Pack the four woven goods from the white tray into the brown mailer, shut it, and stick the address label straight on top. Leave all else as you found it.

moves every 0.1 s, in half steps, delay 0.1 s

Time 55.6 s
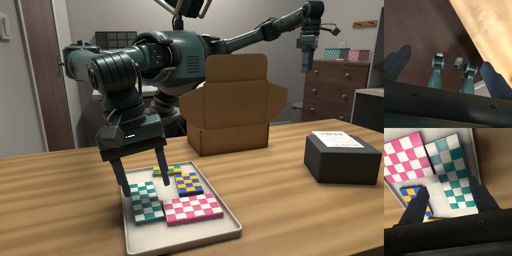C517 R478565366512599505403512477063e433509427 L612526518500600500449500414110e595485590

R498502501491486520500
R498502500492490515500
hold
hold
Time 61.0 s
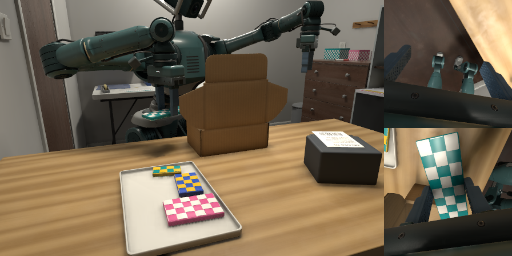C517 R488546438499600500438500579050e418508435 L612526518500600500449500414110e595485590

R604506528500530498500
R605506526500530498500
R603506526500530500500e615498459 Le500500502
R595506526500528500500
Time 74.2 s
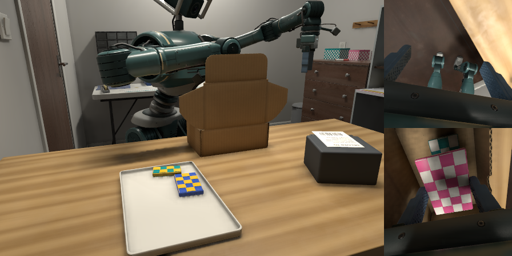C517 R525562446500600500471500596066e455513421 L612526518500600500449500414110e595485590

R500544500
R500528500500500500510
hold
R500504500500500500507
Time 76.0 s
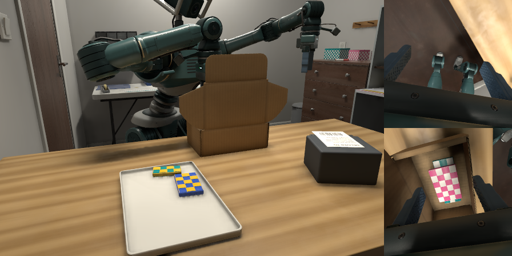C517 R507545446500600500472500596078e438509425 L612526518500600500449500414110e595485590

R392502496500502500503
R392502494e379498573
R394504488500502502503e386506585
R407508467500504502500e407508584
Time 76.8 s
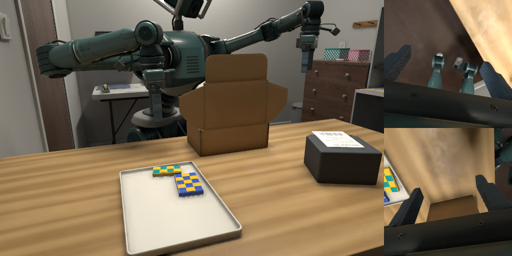C517 R475549429501600501476500597088e404508448 L612526518500600500449500414110e595485590

R547522402
R551520403498504500500
R552520406498504500503
R552520406
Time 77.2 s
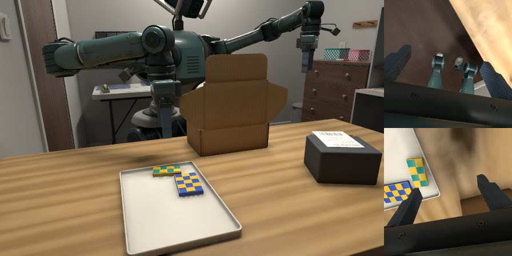C517 R484553409500600501479499598091e416508437 L612526518500600500449500414110e595485590

R554520406498502500500
R554520406498504500500
R551518412
R540516430498502500500
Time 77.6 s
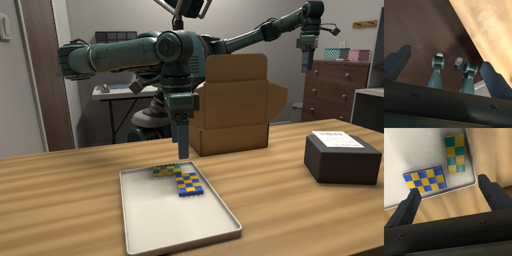C517 R495557389500600501481499598091e432510427 L612526518500600500449500414110e595485590

R529510451498502500503
R518504476
hold
hold
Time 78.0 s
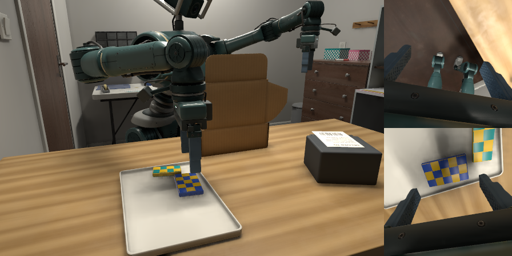C517 R498559382500600501481499598094e438511425 L612526518500600500449500414110e595485590

R500500500
hold
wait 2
R500520498
R500538498
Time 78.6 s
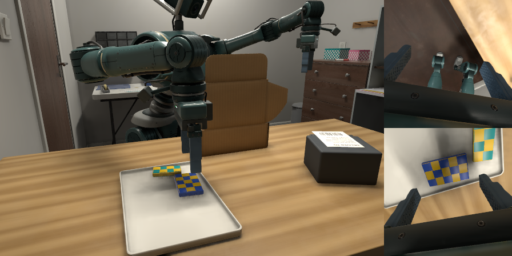C517 R498559382500600500481500598094e438511425 L612526518500600500449500414110e595485590

R500546498
R500544498
R500538500
R500530500
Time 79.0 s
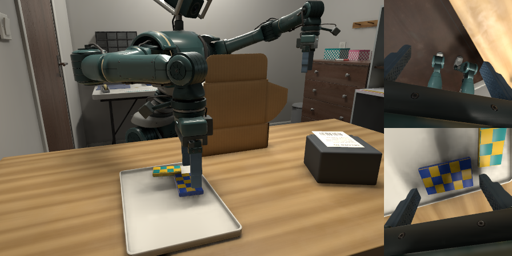C517 R498569382500600500481500598094e438512425 L612526518500600500449500414110e595485590

R500518500
hold
hold
R500500500500500500491
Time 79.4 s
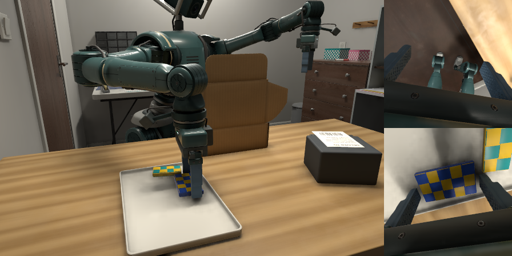C517 R498572382500600500481500598094e438512425 L612526518500600500449500414110e595485590

hold
hold
hold
R500500500500500500492
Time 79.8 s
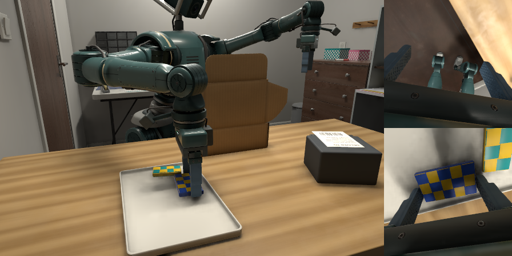C517 R498572382500600500481500598085e438512425 L612526518500600500449500414110e595485590

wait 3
R500500500500500500493
hold
hold
R500478502
R499456504
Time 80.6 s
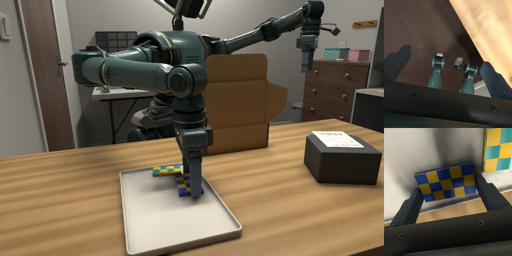C517 R498570382500600500481500598082e438512425 L612526518500600500449500414110e595485590

R493434513500494500500
R485424527500486500500
R475436549500476500500
R465460565500468502500
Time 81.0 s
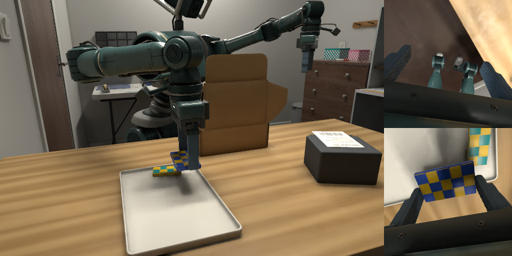C517 R495556388500600500472500596082e432510427 L612526518500600500449500414110e595485590

R461478575500464502500
R462486577502462500500
R460488577502462500500e444498533
R461488575502464500500e448502534
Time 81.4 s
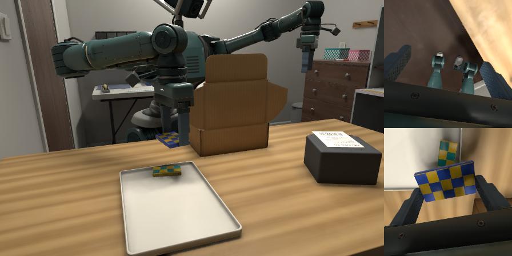C517 R487552404500600499447501585082e420508434 L612526518500600500449500414110e595485590

R461488575502464500500e450502535
R463486575502462500500e453498538
R463488575502462500500e453502540
R463488575502462500500
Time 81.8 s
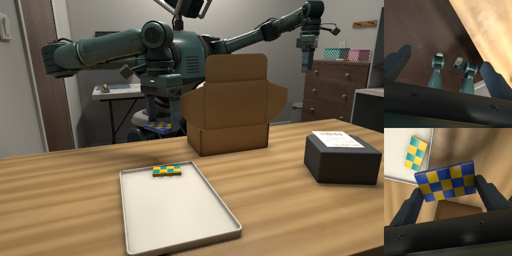C517 R479549420500600499426500567082e409508442 L612526518500600500449500414110e595485590

R463486573500464500500
R468486572500464500500
R481488567502464500500
R498492559502462500500e490494514
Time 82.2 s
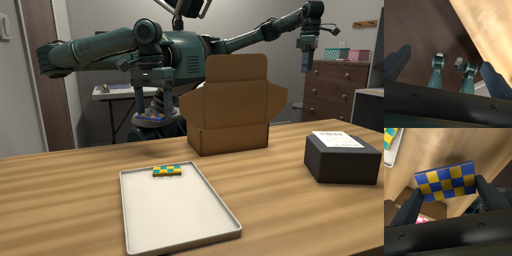C517 R473546435500600499410500544082e402509451 L612526518500600500449500414110e595485590

R518494552502462500500e506490491
R536496544500464500500
R562500532500464500500
R581502522502464500500
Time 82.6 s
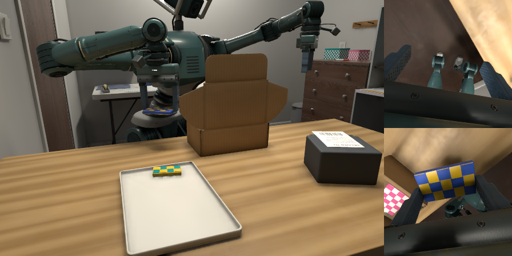C517 R480545445500600499402500518082e408508444 L612526518500600500449500414110e595485590

R594504513502466500500
R601504509500470498500
R604506505499470498500
R602506505500470500500
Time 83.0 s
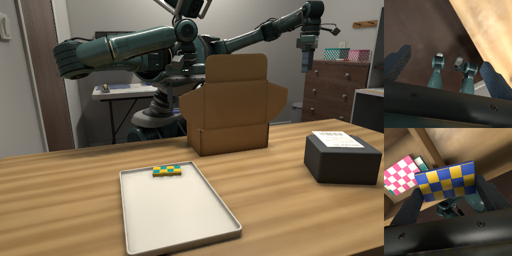C517 R501546447500600500400500494082e431508428 L612526518500600500449500414110e595485590

R600506504500470500500e613502462 Le500500498
R594506503499474498500
R576502502499478498500
R549502502500486500500
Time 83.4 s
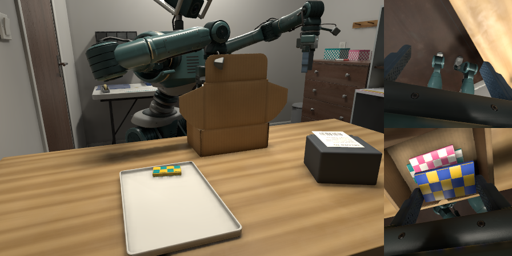C517 R521548447500600500403500474082e453509421 L612526518500600500449500414110e595485590

R525502500500492500500
hold
hold
hold
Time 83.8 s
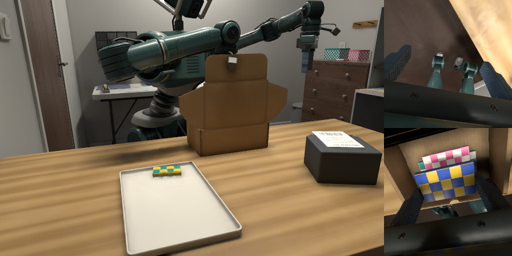C517 R524548447500600500404500471082e457509421 L612526518500600500449500414110e595485590

R498520501
R498544501
R500568500
R500578500
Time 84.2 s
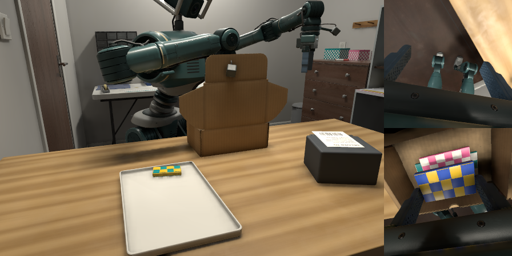C517 R524556447499600500404499471082e455512421 L612526518500600500449500414110e595485590

R500564502
R500542500500500498510
R500520500
hold
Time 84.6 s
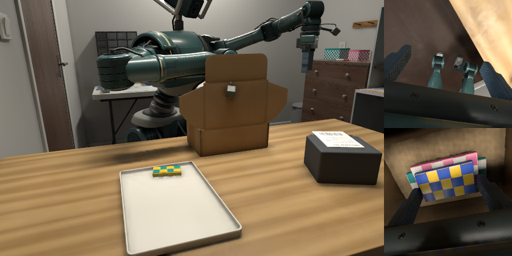C517 R524567447500600500404500471092e454515421 L612526518500600500449500414110e595485590

hold
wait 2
R500480500
R500456500498500500497
R496428501
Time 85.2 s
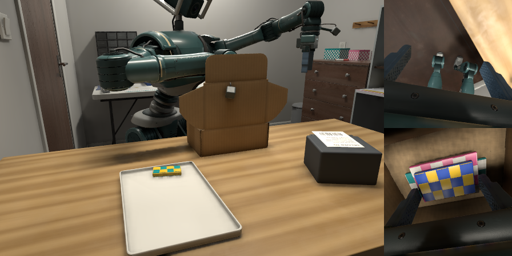C517 R524564447500600500404500471092e454514421 L612526518500600500449500414110e595485590

R488414497
R462424486
R434444475
R415472468
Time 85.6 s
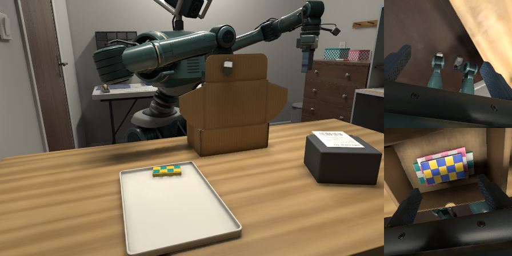C517 R518548446500600500404500471089e447509422 L612526518500600500449500414110e595485590

R406492462
R404502462
R402502461500500502497
R402502461e396498563
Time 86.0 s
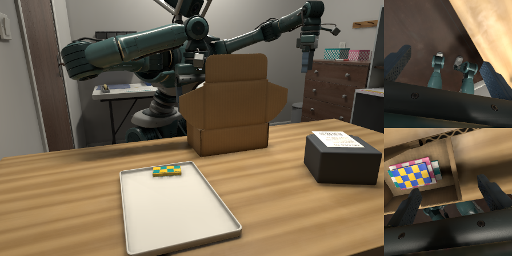C517 R498545438500600500404500471089e423508432 L612526518500600500449500414110e595485590

R403504459e407502567
R406504454500502500500
R415506446500504500500
R437514429500506502500
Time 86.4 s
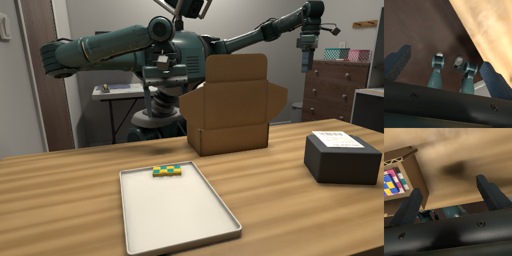C517 R478546429501600500404501472086e405508447 L612526518500600500449500414110e595485590

R460520412500508502500
R491524403500510502500
R519528406500510500500
R542534416498508500500
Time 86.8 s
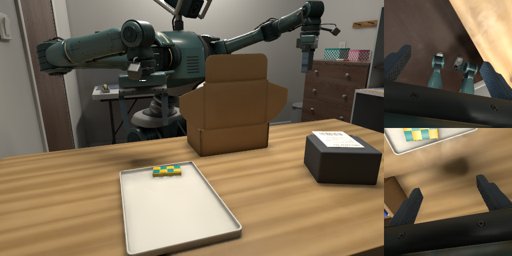C517 R471550411500600501403500478086e408507444 L612526518500600500449500414110e595485590

R553538429498506500500
R551534453
R542526473
R525512490
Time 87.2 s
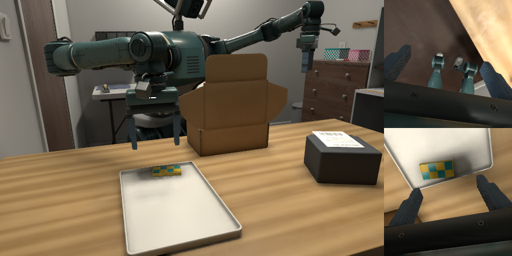C517 R480558398500600501402500481086e418508436 L612526518500600500449500414110e595485590

R509504496
hold
R502500500500502500500
hold
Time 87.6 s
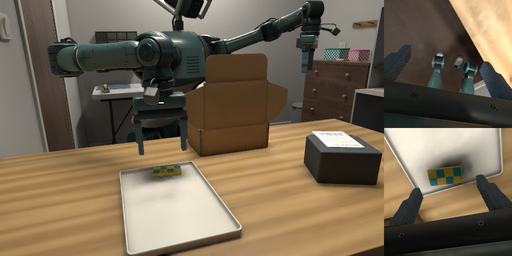C517 R482559396500600500402500481086e419508435 L612526518500600500449500414110e595485590

hold
R500520500
R501540502
R500548502
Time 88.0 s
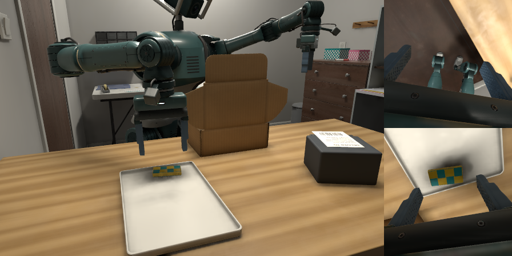C517 R483561397500600500402500482086e419508435 L612526518500600500449500414110e595485590

R500544500
R500538500
R500532500
R500518500
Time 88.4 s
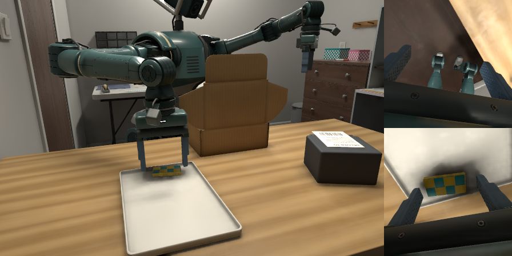C517 R483570397500600500402500482086e419508435 L612526518500600500449500414110e595485590

hold
hold
R500500500500500500493
hold
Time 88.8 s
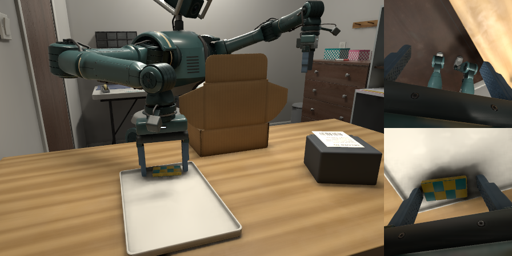C517 R483572397500600500402500482086e419508435 L612526518500600500449500414110e595485590

hold
hold
R500500500500500500488
hold
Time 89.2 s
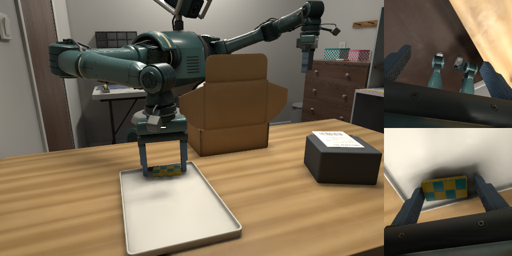C517 R483572397500600500402500482074e419508435 L612526518500600500449500414110e595485590

hold
hold
R500500500500500500490
R500500500500500500490
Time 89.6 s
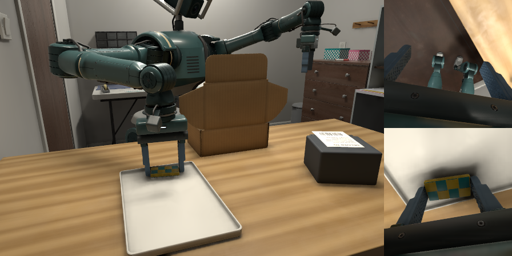C517 R483572397500600500402500482067e419508435 L612526518500600500449500414110e595485590

R500500500500500500490
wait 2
R498478500
R491454502
R474434514e473502518
